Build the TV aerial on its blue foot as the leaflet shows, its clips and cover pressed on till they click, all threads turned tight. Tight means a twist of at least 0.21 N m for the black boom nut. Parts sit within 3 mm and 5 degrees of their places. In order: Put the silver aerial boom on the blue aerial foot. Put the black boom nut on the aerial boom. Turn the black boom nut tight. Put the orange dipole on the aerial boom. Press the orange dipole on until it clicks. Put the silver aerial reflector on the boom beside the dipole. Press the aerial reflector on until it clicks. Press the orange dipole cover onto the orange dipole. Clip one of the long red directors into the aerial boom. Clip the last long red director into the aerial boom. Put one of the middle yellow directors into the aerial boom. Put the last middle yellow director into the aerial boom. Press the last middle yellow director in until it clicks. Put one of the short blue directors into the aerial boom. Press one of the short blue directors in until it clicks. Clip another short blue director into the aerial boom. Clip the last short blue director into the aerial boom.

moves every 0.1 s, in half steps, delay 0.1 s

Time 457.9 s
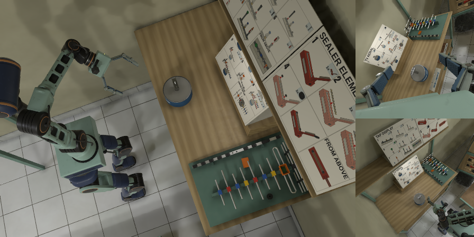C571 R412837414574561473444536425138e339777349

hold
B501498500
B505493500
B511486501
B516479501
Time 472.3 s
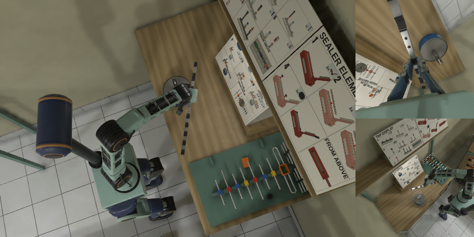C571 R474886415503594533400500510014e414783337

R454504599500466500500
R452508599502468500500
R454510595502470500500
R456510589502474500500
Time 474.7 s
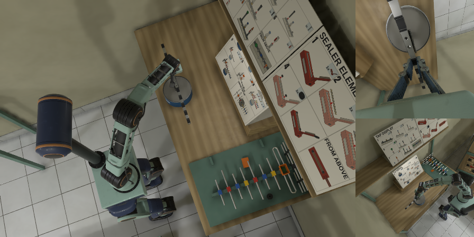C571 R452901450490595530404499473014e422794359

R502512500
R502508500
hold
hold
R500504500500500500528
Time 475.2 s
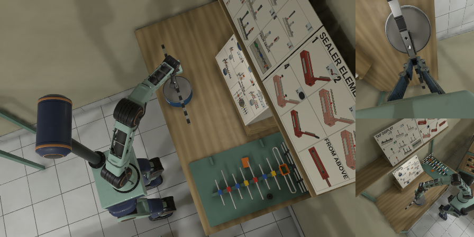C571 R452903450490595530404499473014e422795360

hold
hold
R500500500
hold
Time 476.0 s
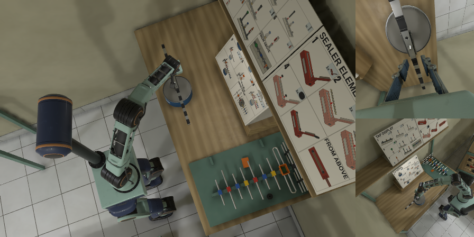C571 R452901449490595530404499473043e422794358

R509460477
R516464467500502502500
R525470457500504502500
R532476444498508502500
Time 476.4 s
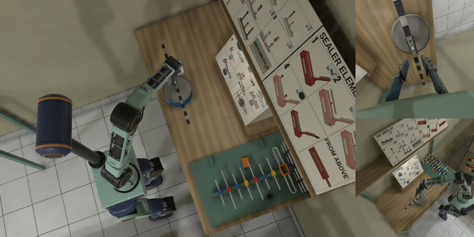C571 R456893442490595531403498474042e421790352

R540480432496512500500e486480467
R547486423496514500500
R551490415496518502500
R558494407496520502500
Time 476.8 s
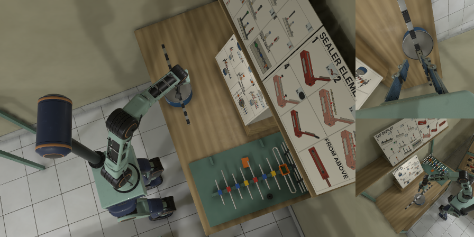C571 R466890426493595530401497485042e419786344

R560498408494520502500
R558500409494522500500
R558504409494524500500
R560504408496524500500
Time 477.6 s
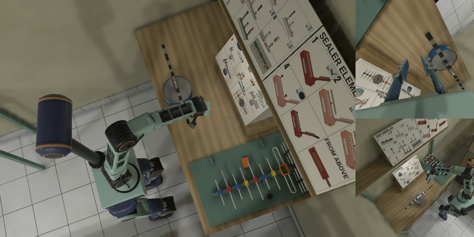C571 R492891386503597525402497521042e420783332

R560512412498528500500
R558512409498528498500
R560514410496528498500
R560514412496528498500
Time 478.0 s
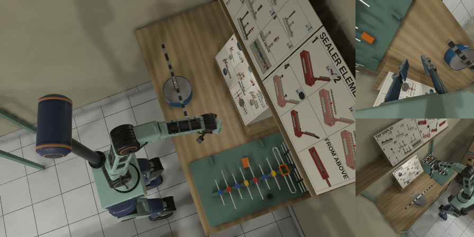C571 R505894366508597522409498541042e424784329

R562516412498528498500e526512498
R560516410500528498500
R558516411500528498500
R562518410498528498500
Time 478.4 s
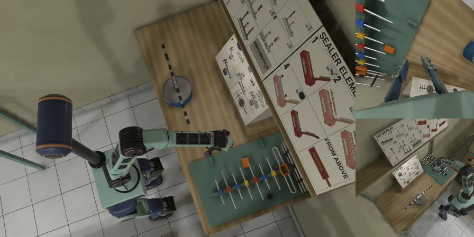C571 R518897347513597520420499560042e431787328

R560518412498526496500
R560520412500526496500
R560520412500526496500
R562522412500524496500
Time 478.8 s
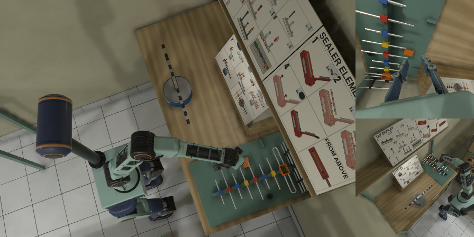C571 R531902328518597517433500574042e441792324

R562522412502524496500
R560522412502524496500
R559524414500522496500
R561526414500520496500
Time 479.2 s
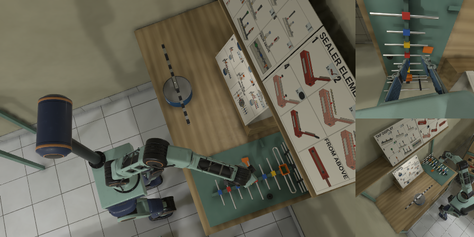C571 R545907309523596514447500585042e452800318

R561530414502518496500
R557532419502516496500e548552469
R552532431500512496500
R545530447500508496500
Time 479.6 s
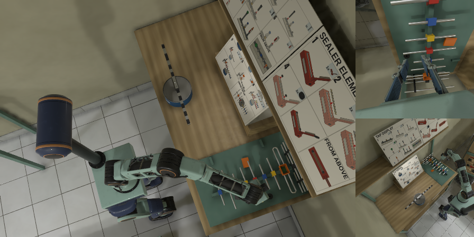C571 R557914291526596513457500590042e463812311

R532528468
R517520483
R506508496
hold
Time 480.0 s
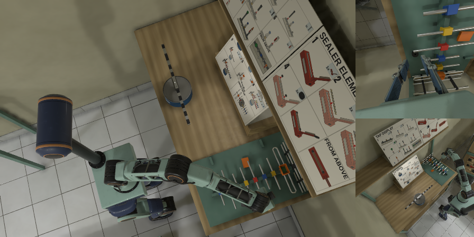C571 R562918287527596513458500591042e467817308

hold
hold
R506514506
R511532511500502500500
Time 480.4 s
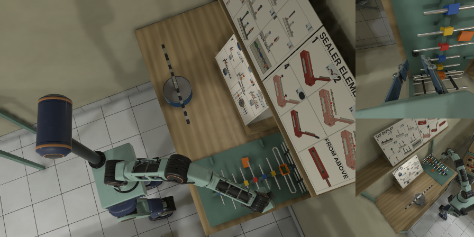C571 R562919287527595513458500591042e467818308

R515548511
R517554509
R518556507
R516552507
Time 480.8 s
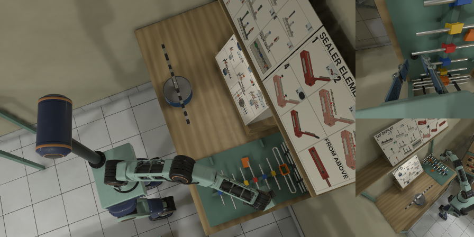C571 R565930289527596512459500591042e471826308

R512538505
R508524504
R504512502
hold
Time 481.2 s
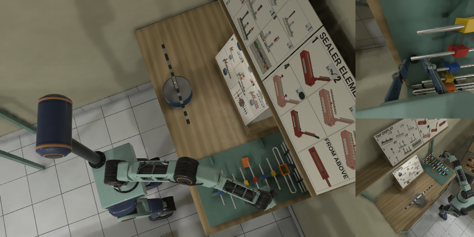C571 R567936290527595512459500591042e474830308

hold
hold
R500500500500500500460
R500500500500500500460
R500500500500500500460
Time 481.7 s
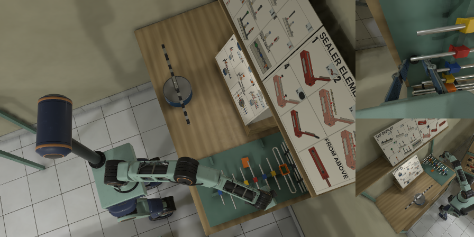C571 R567936290527595512459500591037e474830308

hold
hold
hold
R498490498
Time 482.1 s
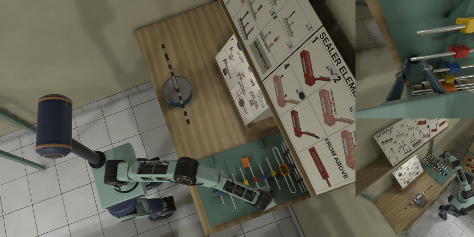C571 R567936290527595512459500591028e474830308

R492472496
R484450493498500500500
R479430491
R476428495
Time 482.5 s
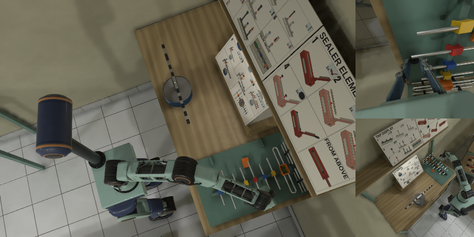C571 R565929289528595512459501591028e470822308

R478444499
R477456511500496502500e477464517
R468462528500492500500
R457464549500484500500
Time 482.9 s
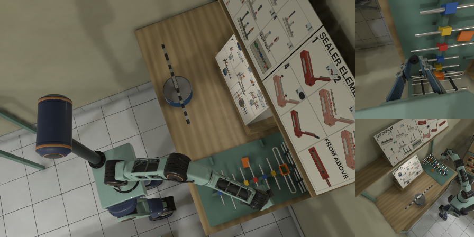C571 R560917290527595512457501590028e464813311

R444464565500474502500
R439466578500466502500
R435470584500462502500
R432472588500458504500
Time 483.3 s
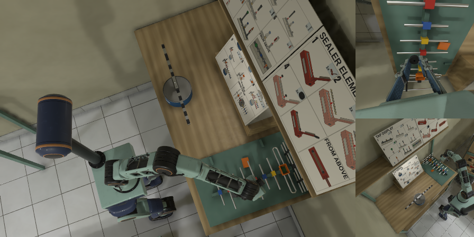C571 R548909305525595517440502580028e453801315

R434474588502454504500
R434476588502450502500
R434478590502448502500
R434478590500446502500
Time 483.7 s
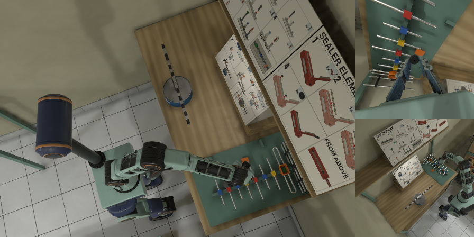C571 R533903324517595525416501554028e443793317

R436480590500446502500e471482520
R436482590502444502500
R434482590502444502500
R435482586500444502500
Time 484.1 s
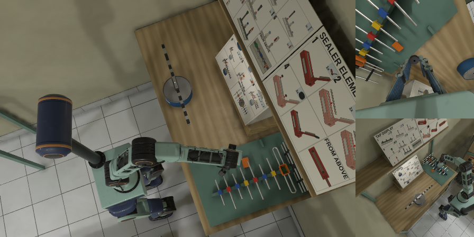C571 R519899343505596529401500516028e437789321

R436484588500442502500
R434486592500440502500
R434486592502442502500
R436484588502444502500
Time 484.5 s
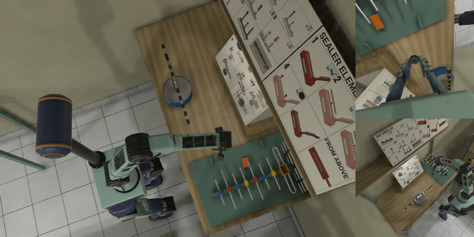C571 R504896363491596528404499472028e434788325

R438486588500442502500
R436488590500442502500
R436488590500444502500
R436488588502446502500
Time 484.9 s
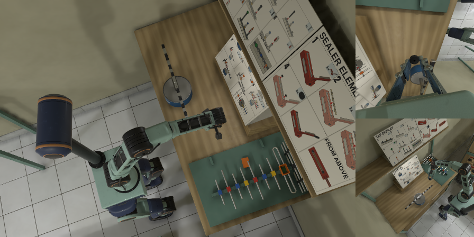C571 R490893382479595521425498434028e434789331

R436490590502448502500
R438490590502450500500
R438492588502452500500e501516548
R436494588502454500500
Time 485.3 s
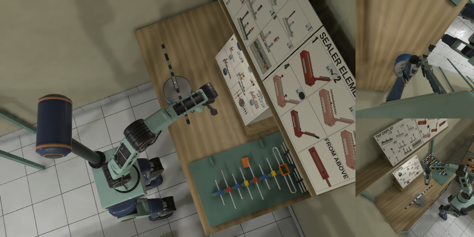C571 R476890402472595512456499410028e434792340

R434494592500454502500
R436496592500458500500
R438500590502462500500
R441502584502468500500
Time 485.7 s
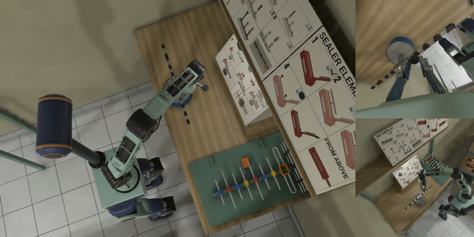C571 R462889421469595502488498401028e436798352

R447506577502476500500
R460512560502486502500
R476516537502494502500
R489514517
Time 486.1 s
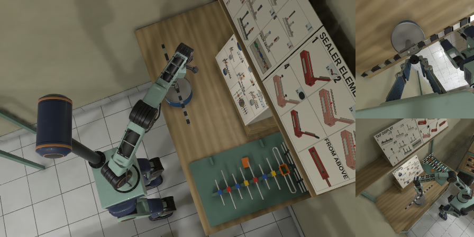C571 R452891436468595497504498400028e436804362

R496508506
hold
hold
hold
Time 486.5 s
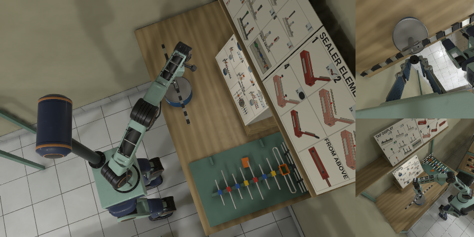C571 R451893438468595498504499400028e436804362

R512500501500500498500
R522502501
R524506501500498498500
R520508501
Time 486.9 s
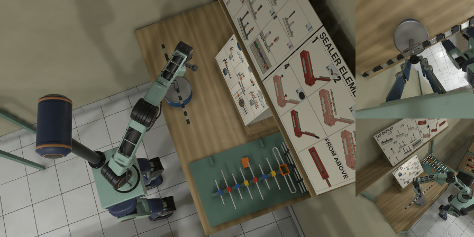C571 R454893438469595498504499400028e437806363

R510510501
R504512500
R500514500
R500514500
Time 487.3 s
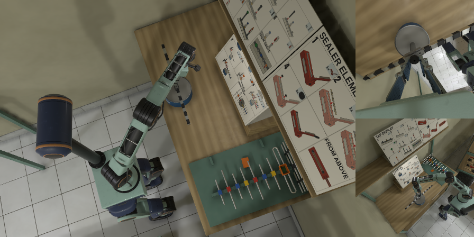C571 R455895438469595498505499400028e438807363

R502514500
hold
R502500500
hold
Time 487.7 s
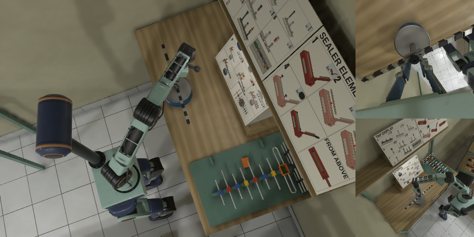C571 R455897438469595498505499400028e438807364

R502500500500500500511
hold
hold
hold
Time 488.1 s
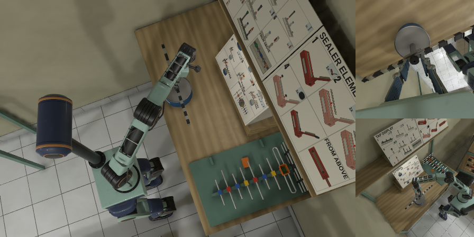C571 R456897438469595498505499400040e438807364

R498500500500498498500
R498500500501490490500
R498500500503480480500
R498500502506468470500
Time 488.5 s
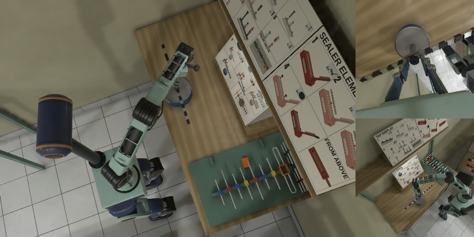C571 R456897438476597497513500401039e436805363

R498500500506460466500
R498500500508456470500
R500500500507456476500
R502500500505464488500
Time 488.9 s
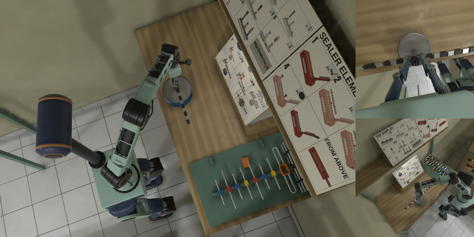C571 R455897438499600499543499410039e428798360

R500500502502472496500
hold
R500500500500496500500
hold
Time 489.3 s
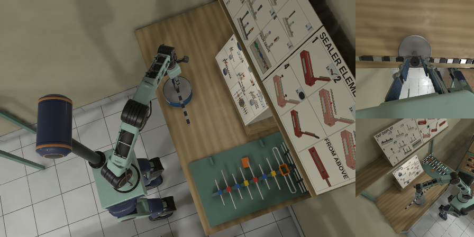C571 R455897438500600500554499416039e428798359

hold
R500500500500500500461
hold
hold
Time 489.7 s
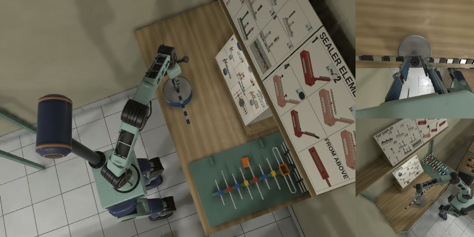C571 R455897438500600500554499416029e428798359

hold
hold
hold
R500500500500514500500
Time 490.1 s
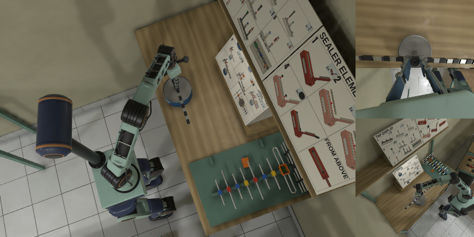C571 R455897438500600500554499416028e428798359

R500500500500540500500
R500500500500570500500e479496509
R500500500500596500500
R500500500502608500500
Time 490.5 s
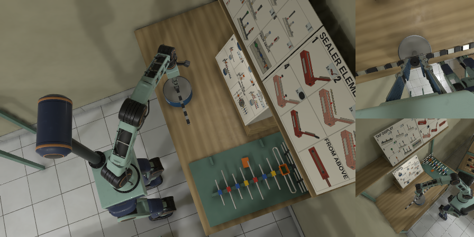C571 R455897438500600499508499400028e425797361

R500500500502612500500
R500500500502614500500
R500500502502614500500
R500500502502616498500
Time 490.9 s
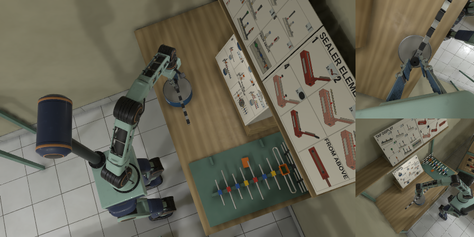C571 R455897438500600499430499428028e420797363

R500500502500616498500
R500500502502614498500e471498514
R500500502502616498500
R502500502502614498500
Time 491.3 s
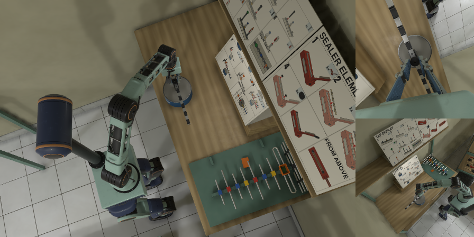C571 R455897438500600499400500508028e415796366

R502500502500614498500
R502502502500616498500
R502502502502614498500
R502502502502614498500
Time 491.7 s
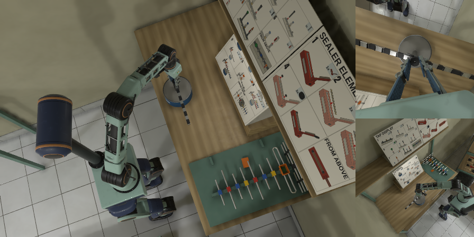C571 R455897438500600499441500580028e411797368

R504502502500614500500e473506516
R504502502500614500500
R504502500500616498500
R504502500500618498500
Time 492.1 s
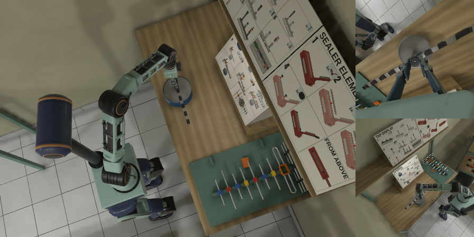C571 R455897438500600500523501597028e405798371

R502502500500614498500
R502502500500616498500
R502502498500614500500
R502502498500604500500
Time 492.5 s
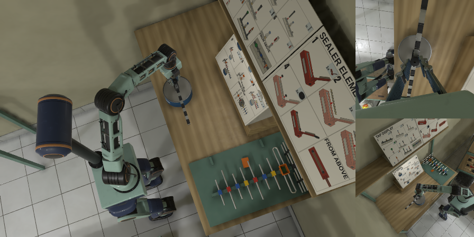C571 R455897438500600500589500545028e401800374

R502502498498582498500e477512517
R502502498498554500500
R500502498500522500500
hold
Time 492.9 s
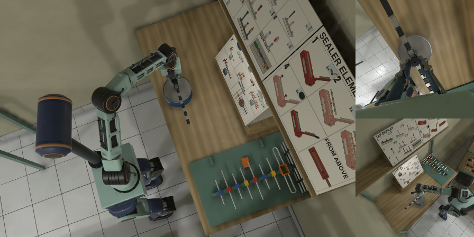C571 R455897438500600500600500505028e398801376

hold
R500502498498500500511
hold
hold
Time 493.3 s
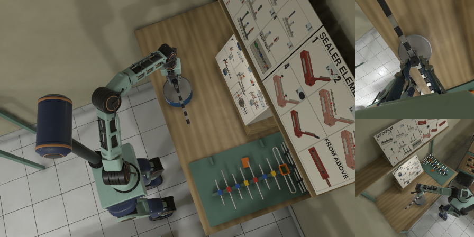C571 R455898438500600499600500505040e398802377

hold
R500498502500496500500
R500500500500474500500
R500500500500446500500
